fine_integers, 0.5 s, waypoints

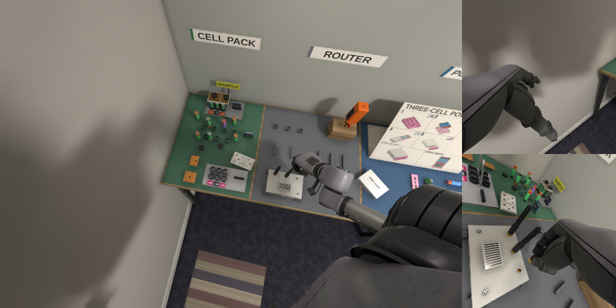R 225 -424 84, 3 -5 -100, 99 -16 3, 7, tips 15 36 123, 21 57 125, 5 59 125, -12 43 56, -28 40 50. L 195 293 269, 22 -20 -96, -89 -45 -11, 96, tips 15 12 123, 26 -105 124, 5 -106 125, -16 -106 122, -40 -102 103. Base. Camera 202 -37 960, 27 -24 -93, -66 -75 0
22479,-42378,8392,23496,19974,-216,669,1511,3627,12347,2134,5722,12517,500,5872,12461,-1175,4264,5596,-2776,4020,5032,19514,29279,26881,25870,-16203,4526,9600,1502,1198,12309,2592,-10542,12444,500,-10618,12530,-1612,-10634,12168,-3972,-10202,10319,0,0,0

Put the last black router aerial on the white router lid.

19936,-41067,7797,23142,20379,-201,0,1817,6021,11267,2036,4247,11923,500,4682,11872,-1164,4269,5588,-2735,3945,5086,19552,29277,26893,25876,-16205,4535,9600,1500,1195,12310,2592,-10540,12445,500,-10616,12531,-1612,-10634,12168,-3972,-10201,10319,-10,-2,0
